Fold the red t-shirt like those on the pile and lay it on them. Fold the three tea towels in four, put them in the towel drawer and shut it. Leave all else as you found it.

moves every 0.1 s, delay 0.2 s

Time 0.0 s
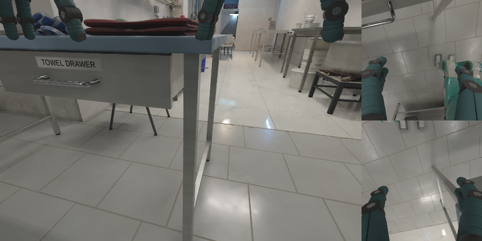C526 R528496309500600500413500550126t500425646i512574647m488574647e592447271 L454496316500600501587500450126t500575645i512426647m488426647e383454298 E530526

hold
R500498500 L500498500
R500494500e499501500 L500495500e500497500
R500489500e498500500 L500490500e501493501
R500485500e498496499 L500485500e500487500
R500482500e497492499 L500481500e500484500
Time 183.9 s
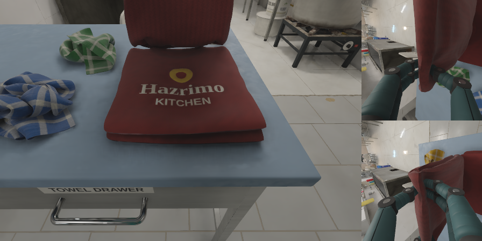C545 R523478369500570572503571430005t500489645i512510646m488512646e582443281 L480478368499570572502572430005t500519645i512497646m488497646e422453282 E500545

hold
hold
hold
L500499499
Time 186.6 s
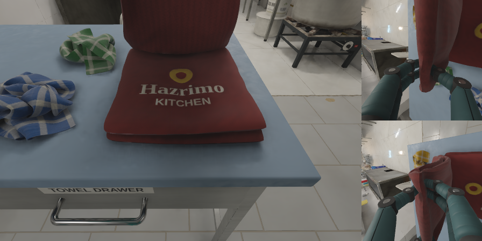C544 R524489353500573568503568427005t500489645i512510646m488512646e590446280 L481489352500573568502568427005t500519645i512497646m488497646e415458280 E500545

R501512485499500500500 L501512485e494503498
R501512485499499500500 L500512485499500500500
R500512485498499500500 L500511485498500500500
R500511485 L500512484
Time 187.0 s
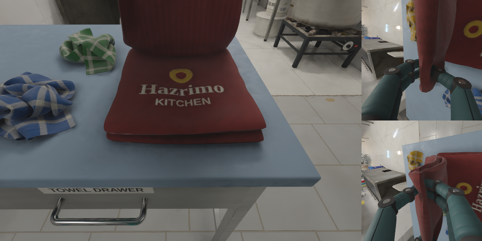C544 R524495346500575567503567425005t500489645i512510646m488512646e593448279 L481495345499574567503567426005t500519645i512497646m488497646e412461279 E500545

R500512485499500500500 L501512485499500499500
R501512485499500500500 L501512485499500499500
R501512485 L500512485499500500500
R500513484499500500500 L500513485
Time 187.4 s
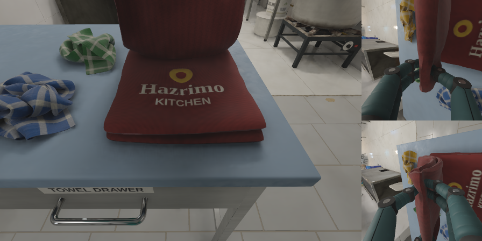C544 R524500339499576565503565424005t500489645i512510646m488512646e595450278 L481500338500576565503565424005t500519645i512497646m488497646e410464278 E500545

R500514484 L500514484
R501514484 L500514484
R501514484 L500514484
R500514484 L501514484
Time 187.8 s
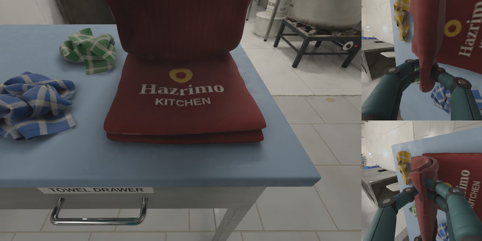C544 R524505333499576565503564424005t500489645i512510646m488512646e596453278 L481505332500576565503565424005t500519645i512497646m488497646e409467278 E500545

R500515484e501505500 L501515484e498506498
R500515484e501505500 L501515484
R500514484e501507499 L500514484
R501515484e501509499 L500515484
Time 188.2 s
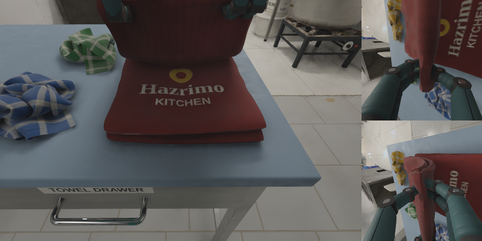C544 R524512326500576564503564424005t500489645i512510646m488512646e597456278 L482512325500576565503565424005t500519645i512497646m488497646e408470277 E500545

R501513486e501508500 L501513485
R500509491 L501509490
R500502497
hold
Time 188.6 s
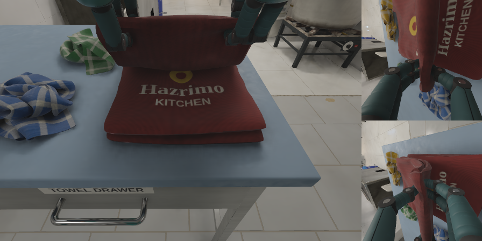C544 R525518320500576564503564424005t500489645i512510646m488512646e598459277 L482518318500576565503565424005t500519645i512497646m488497646e408474276 E500545

hold
hold
hold
R500505495501500500500 L500505496501500500500
R500510491502500500500 L500510491502500500500
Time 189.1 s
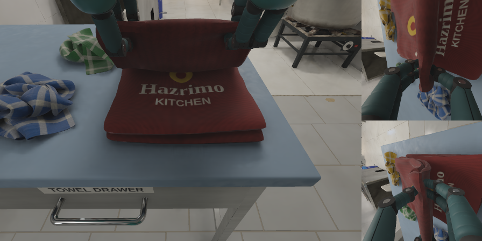C544 R525519319500576564503564424005t500489645i512510646m488512646e598459277 L482519318500576565503565424005t500519645i512497646m488497646e408475276 E500545

R500511489503500500500 L500512488502500499500
R500510489503500500500 L500510489503500499500
R500511490503500500500 L500511489503500500500
R500512490502500500500 L500511489502500500500
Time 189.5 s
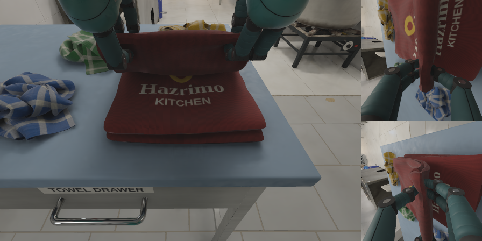C544 R525522316500575566503566425005t500489645i512510646m488512646e598462278 L482522315500575566503566425005t500519645i512497646m488497646e407478275 E500545

R500511490502500500500 L500511490502500500500
R500511489503500500500 L500511490503500500500
R500511489503500500500 L501512489503500500500
R500511489503500500500 L501512489502500500500
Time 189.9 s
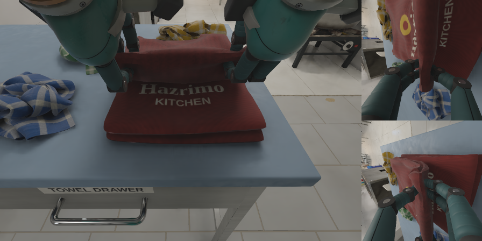C544 R525527311500572569503569428005t500489645i512510646m488512646e597467278 L482527310500572569503569428005t500519645i512497646m488497646e408482274 E500545

R501512489503500500500 L500511489503500500500
R501512489504500500500 L500512488504500500500e503510497
R500513488504500500500 L500513488505500500500e504510497
R500513488504500500500 L501512488504500500500
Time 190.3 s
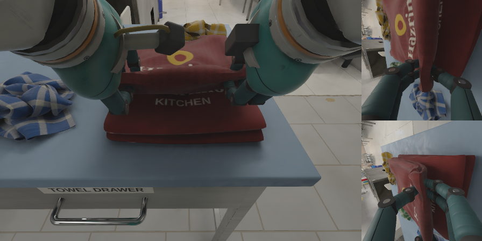C544 R525532307500569573503573431005t500489645i512510646m488512646e596473277 L482532306500569573502572431005t500519645i512497646m488497646e408487272 E500545

R500513488504500500500 L501513488504500500500
R500511489504500500500 L500512489504500499500
R500507493503500500500 L500507493
L500502497501500500500
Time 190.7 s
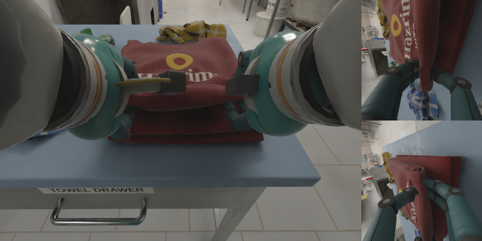C544 R525538302500564577503577436005t500489645i512510646m488512646e594480276 L482538301500564577502577436005t500519645i512497646m488497646e410493271 E500545

hold
hold
hold
hold
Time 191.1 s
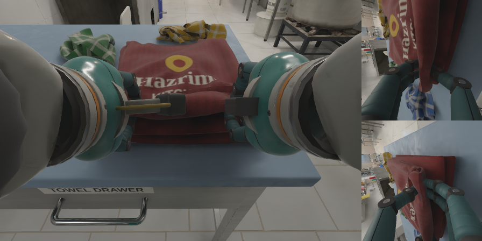C544 R525540300500562578503578438005t500489645i512510646m488512646e593482276 L482540299500562578502578438005t500519645i512497646m488497646e411495270 E500545

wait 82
Rt500519490i500485493m500484493 Lt500479491i500513493m500513493
R501499499t500507496i500495497m500494497 Lt500488497i500500498m500500498
Rt500497500i500503500m500502500 L500499500t500496500i500490500m500490500
Rt500496500i500504500m500503500 Li500490500m500490500
Rt500496500i500504500m500503500 L500499500t500498500i500492500m500492500
Rt500495500i500505500m500504500 Lt500501500i500492500m500492500
R499499500t500494500m500504500 Lt500502500i500493500m500493500
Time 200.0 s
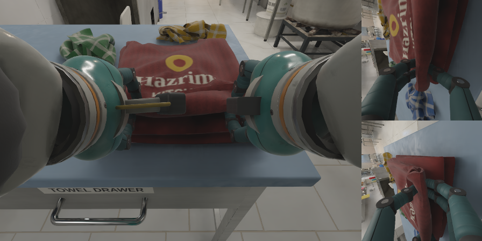C544 R525539300500562578503578438012t500485645i512514646m488514647e593482276 L482539299500562578502578438013t500517645i512486647m488487647e411495270 E500545

Rt500497500 L500499499t500503500i500498500m500497500
Rm500501500 Li500501500m500501500
Rt500498500i500504500m500503500 Lt500504500i500499500m500499500
R501500499m500503500 Li500498500
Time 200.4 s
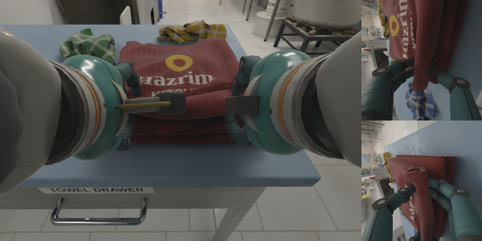C544 R525539300500562579503578438021t500480645i512518646m488518647e593482276 L482539298500562578503578438022t500519646i512480647m488480647e411495270 E500545

hold
R500499500i500501500
Rt500497500i500503500m500503500 Lt500503500i500497500m500497500
Rt500496500i500503500m500504500 L500499500t500503500i500496500m500496500
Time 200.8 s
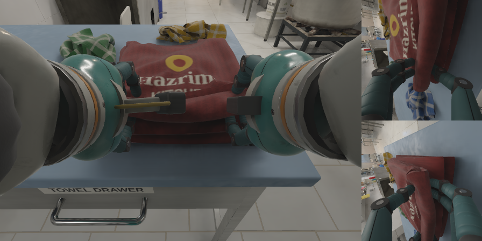C544 R525539299500562578503578438026t500478645i512521647m488521647e593482276 L482539298500562578503578438026t500522646i512479647m488479647e411495270 E500545

R500500499t500497500m500503500 L500499499i500497500
hold
Rt500497500i500503500m500503500 Lt500503500i500497500m500497500
Rt500496500i500504500m500503500 Lt500504500i500496500m500496500
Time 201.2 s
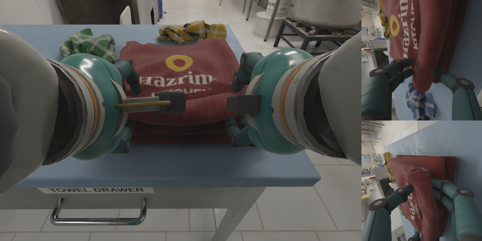C544 R525539299500562579503578438032t500475646i512524647m488524647e593482276 L482539298500562578503578438032t500525646i512476647m488476647e411495270 E500545

R500499500t500497500m500503500 Li500497500m500497500
L500499500
Rt500497500i500503500m500503500 Lt500503500i500497500m500497500
R500500497 L499499497
